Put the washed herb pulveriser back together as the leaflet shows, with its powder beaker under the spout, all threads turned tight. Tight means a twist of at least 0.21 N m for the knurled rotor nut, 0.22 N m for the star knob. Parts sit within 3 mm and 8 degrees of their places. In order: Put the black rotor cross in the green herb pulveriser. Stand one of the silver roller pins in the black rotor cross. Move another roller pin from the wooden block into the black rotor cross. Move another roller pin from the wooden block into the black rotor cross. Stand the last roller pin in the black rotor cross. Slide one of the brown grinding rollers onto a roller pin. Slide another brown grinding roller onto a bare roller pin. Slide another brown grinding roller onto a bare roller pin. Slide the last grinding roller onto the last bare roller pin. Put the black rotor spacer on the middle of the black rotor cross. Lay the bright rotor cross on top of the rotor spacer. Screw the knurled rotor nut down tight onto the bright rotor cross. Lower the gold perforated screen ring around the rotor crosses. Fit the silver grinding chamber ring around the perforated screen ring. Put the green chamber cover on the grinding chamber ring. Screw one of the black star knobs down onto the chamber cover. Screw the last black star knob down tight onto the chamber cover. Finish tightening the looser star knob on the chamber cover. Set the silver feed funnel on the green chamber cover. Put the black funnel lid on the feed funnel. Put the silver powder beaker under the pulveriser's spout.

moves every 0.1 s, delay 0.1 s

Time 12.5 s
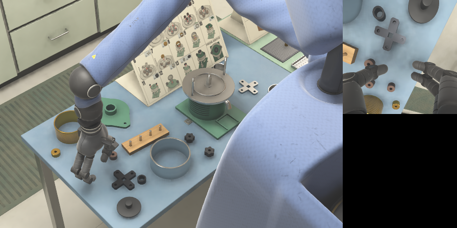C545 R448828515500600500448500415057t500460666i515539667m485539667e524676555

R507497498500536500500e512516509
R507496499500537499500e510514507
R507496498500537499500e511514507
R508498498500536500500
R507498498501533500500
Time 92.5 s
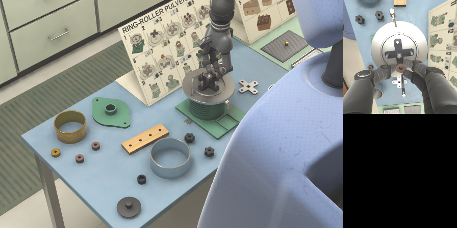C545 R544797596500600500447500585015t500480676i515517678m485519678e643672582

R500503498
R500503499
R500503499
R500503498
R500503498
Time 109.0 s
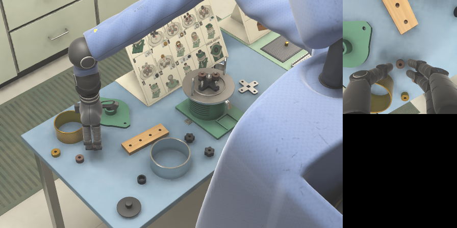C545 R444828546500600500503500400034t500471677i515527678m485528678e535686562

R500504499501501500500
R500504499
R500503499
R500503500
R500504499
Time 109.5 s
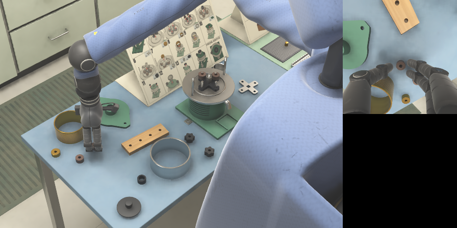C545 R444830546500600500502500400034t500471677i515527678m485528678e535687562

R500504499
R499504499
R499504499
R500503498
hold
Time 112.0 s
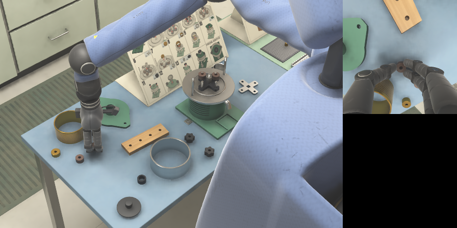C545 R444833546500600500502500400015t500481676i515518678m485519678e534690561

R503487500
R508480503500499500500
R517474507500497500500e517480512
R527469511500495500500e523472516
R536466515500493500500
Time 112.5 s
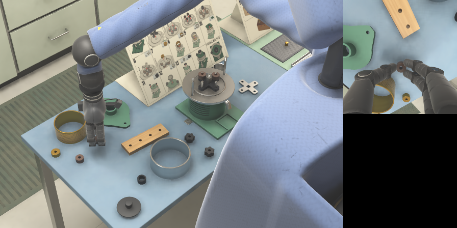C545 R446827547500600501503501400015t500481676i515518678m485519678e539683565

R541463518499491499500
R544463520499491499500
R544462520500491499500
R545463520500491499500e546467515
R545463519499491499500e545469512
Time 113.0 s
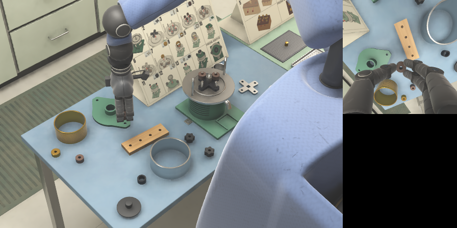C545 R470806558499600501519501402015t500481676i515518678m485519678e562666576

R545463519499491499500e547471510
R545463520499491499500e549472508
R545463521500491499500e548473505
R546464521500491499500e549475503
R548469521499490499500e552480502
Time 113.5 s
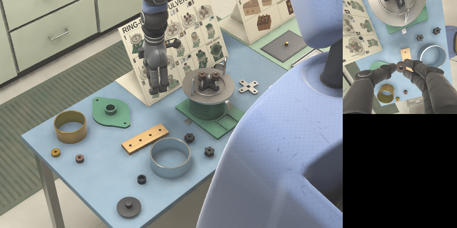C545 R494787569499600501536501407015t500481676i515518678m485519678e589648581

R551476523499491499500e553483500
R551488523500492499500
R549503521500493499500
R539517517500495499500e538525504
R524527510e523534506
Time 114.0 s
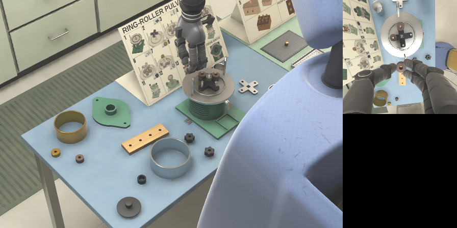C545 R522778582499600500551500414015t500481676i515518678m485519678e618642581

R511528505
R503521501
R501513498
R501506497
hold
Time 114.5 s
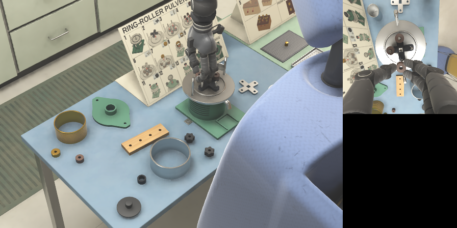C545 R529791585500600500552500415015t500481676i515518678m485519678e624653584

hold
R499499499
hold
hold
hold
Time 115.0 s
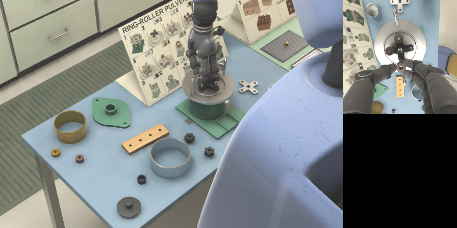C545 R529792585500600500552500415015t500481676i515518678m485519678e624654584

hold
R501499499
R502500499
R503500500
R503500500
R503501500
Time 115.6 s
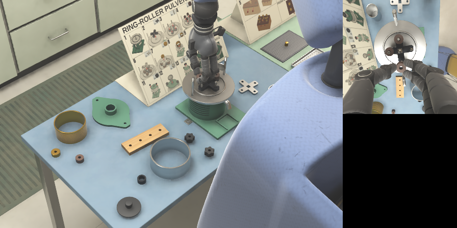C545 R530792585500600500552500415015t500481676i515518678m485519678e624654584

R503501500
R502501499
R500502499
R500504498
R500504498
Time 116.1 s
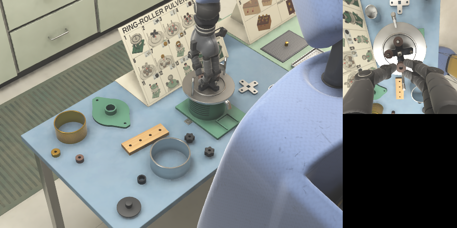C545 R531794586500600500552500415015t500481676i515518678m485519678e625655584

R500503499
R499502499
R500503498
R500503498
R500503499
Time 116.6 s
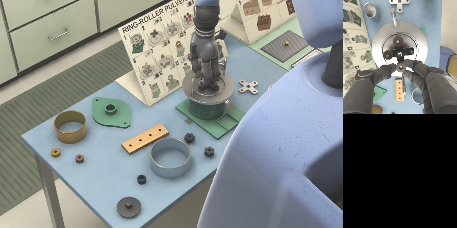C545 R531797586500600500552500415015t500481676i515518678m485519678e625657584

R500503499
R500503498
R499503498
R499502499
R500502499
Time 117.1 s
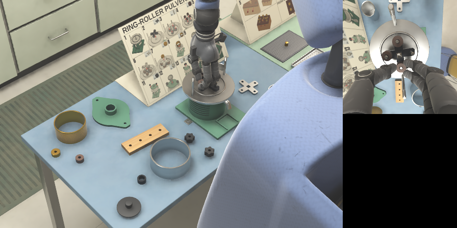C545 R531799586500600500552500415015t500481676i515518678m485519678e624658584

R500502499
hold
hold
hold
Rt500505499i500496499m500496499
R500497498t500501500i500499500m500499500
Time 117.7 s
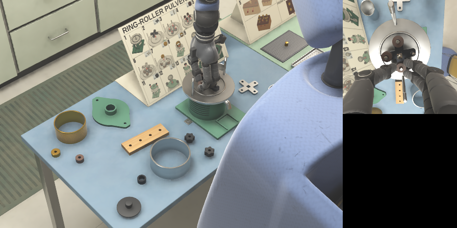C545 R531800586500600500552500415015t500481676i515518678m485519678e624659584

Rt500498500i500502500m500502500
R500496498t500497500i500503500m500503500e499498500
R499492499t500496500i500504500m500504500e498494499
R499487499t500493500i500507500m500507500e500494499
R499479498
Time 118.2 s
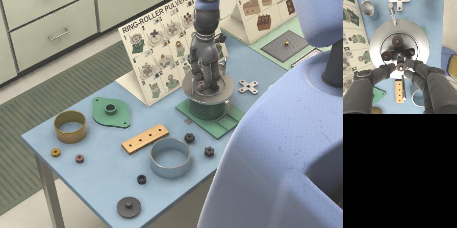C545 R531799586500600500552500415021t500477677i515521678m485522678e624657584

R496470496m500504500
R486466490500499499500t500498500i500502500
R474465484500498499500
R460477477500496499500i500501500e462486499
R450491472500495500500e452495500
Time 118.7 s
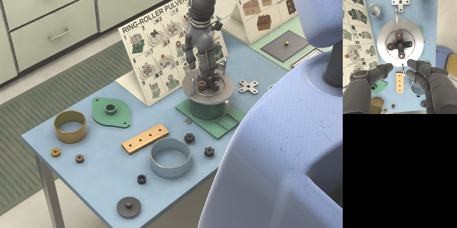C545 R525784582500600500553500415033t500471677i515527678m485527678e621649583

R447504470500494500500e446505500
R448511470500494500500e444508498
R450517470500493500500
R452520471500493500500
R453523472500494501500
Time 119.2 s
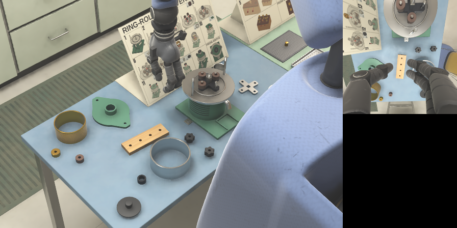C545 R500786569501600500561500421034t500471677i515528678m485527678e591650582

R452525472500494501500e447522490
R452525472500494501500e447520487
R452525472501494501500
R453525472501494501500
R453524472500493501500
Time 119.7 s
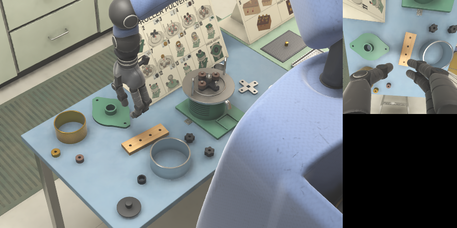C545 R471801553501600500571499430034t500471677i515528678m485527678e561661575

R452525472500493501500e452523478
R452525473501494501500e451521475
R454525473501494501500
R457524475501494501500
R465524479501495501500
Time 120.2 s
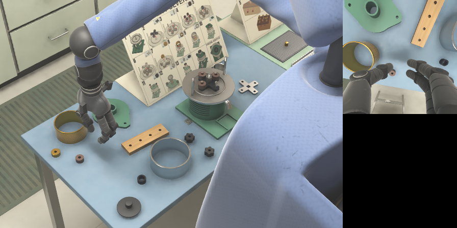C545 R445815539501600500579499439034t500471677i515528678m485527678e534673562

R473521484501497501500
R483517491
R492514494500499501500
R497508498
R499503498
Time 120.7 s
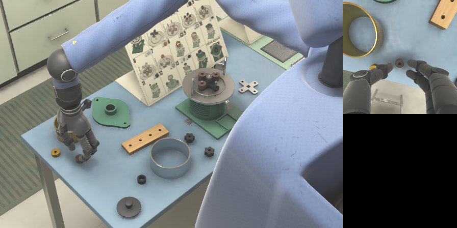C545 R432827531501600500583499444034t500471677i515528678m485527678e521683552

hold
hold
R500499499
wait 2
R500500499
R500502500
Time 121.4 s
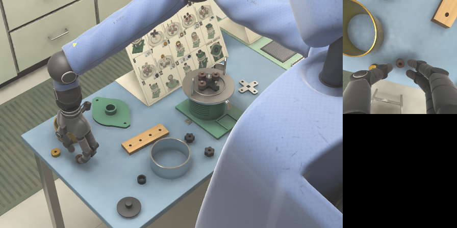C545 R431828531500600500583500444034t500471677i515528678m485527678e521684552

R499504501501501500500
R499504501
R500504500
R500504500
R500504500
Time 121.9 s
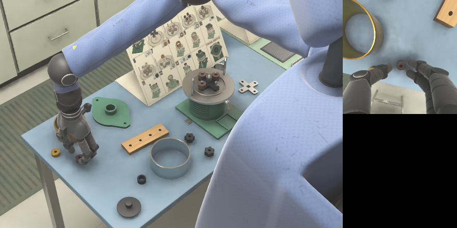C545 R431830532500600501582500443034t500471677i515528678m485527678e521686551

R500504499
R500504499
R500504499
R500503499
hold
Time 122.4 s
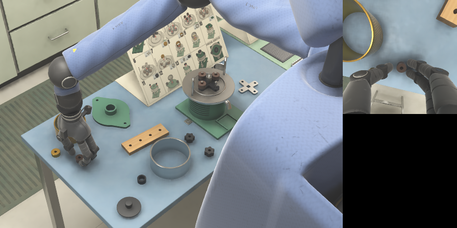C545 R431833532500600501582500443034t500471677i515528678m485527678e520688551

hold
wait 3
Rt500506500i500495500m500495500
hold
Rt500506500i500495500m500495500
Rt500506500i500495500m500495500
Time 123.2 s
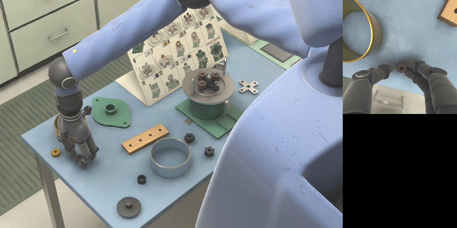C545 R431833532500600501582500443025t500476677i515524678m485524678e520688551

Rt500506500i500495500m500495500
Rt500506500i500495500m500495500
Rt500500499i500495500m500500499
Rt500503499i500499500m500497499
Rt500507497i500497498m500494498
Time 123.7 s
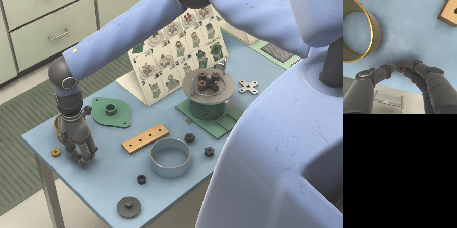C545 R431833532500600501582500443018t500479677i515519679m485522679e520688551

Rt500511497i500496498m500492498
Rt500509497
hold
R500497498
R500493499
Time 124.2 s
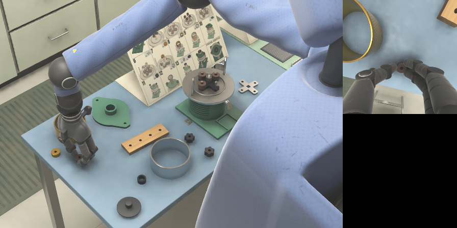C545 R431833532500600501582500443016t500481677i515519678m485521679e520688551

R504487501
R510480503500498500500e510485509
R520474508500495500500e515478515
R531471512500491500500e525472521
R540470517499487500500t500508497i500494498m500491497e534468526
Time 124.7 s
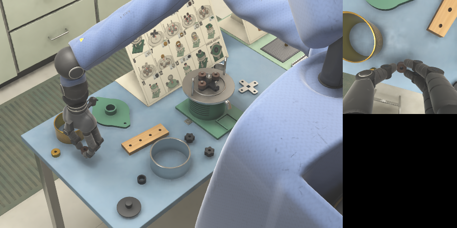C545 R438824535500600501585501447016t500481677i515519678m485521679e525681555

R547469520499485500500t500509497e541467527
R551467522500484499500t500510496i500493498m500490497e543465525
R552469521500484499500e544467522
R551468522499484499500e547465520
R551469522499484499500
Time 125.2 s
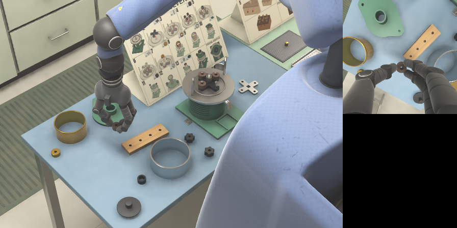C545 R464808546499600501596501474015t500482677i515518678m485521678e548661569

R551468522500484499500
R552468522500483499500
R551468522499483499500e551469509
R552468522499484499500e552469506
R552469521500484499500
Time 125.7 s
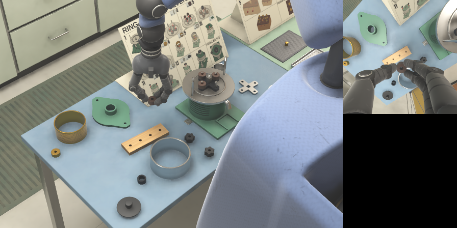C545 R489793558498600500600502501015t500482677i515518678m485521678e576642577

R553471522500484499500
R554478523500484499500e555482501
R556488524500484498500e552487500
R555499524500484498500e548495500
R553509523500485499500e547504501
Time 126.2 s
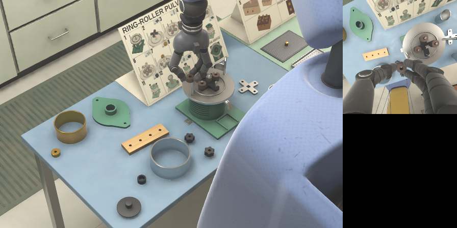C545 R522780572499600500594501534015t500482677i515518678m485521678e607630578

R547515520500487499500e544515503
R538517515500489499500e543530506
R526517510500493499500e536537507
R515516505e525535506
R506511502501499500500e515527504
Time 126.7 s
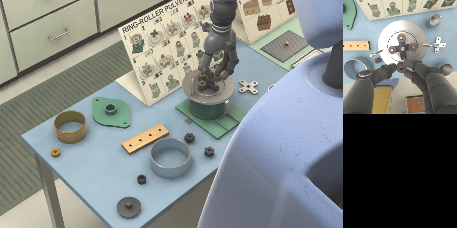C545 R543789581499600499585501552015t500482677i515518678m485521678e631640580

R501506499e509520503
Re505513502
R500500498
hold
hold
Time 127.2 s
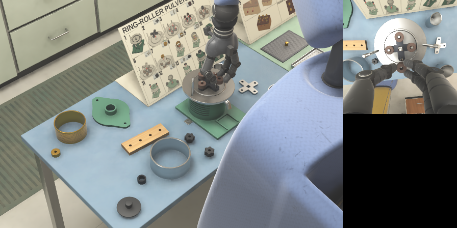C545 R544792581499600500585501553015t500482677i515518678m485521678e636648581

R500498499
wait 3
R498499500e501507501
R497500501e502512502
R498500502e502514502
R498500502e503511501
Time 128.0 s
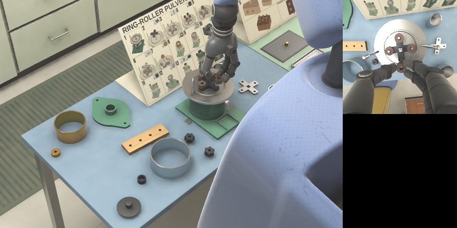C545 R543793582499600500585501553015t500482677i515518678m485521678e636650581

R497500502e502512501
R498499502e502513501
R498499502e502512501
R498500502e502512501
R498501500500500499500e500512502
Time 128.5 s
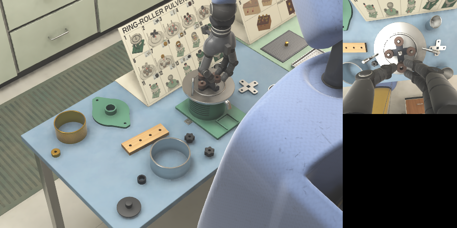C545 R542793584500600500585501553015t500482677i515518678m485521678e638656582

R499503499e499509502
R499504498e499504501
R500504498
R500503498
R500502499
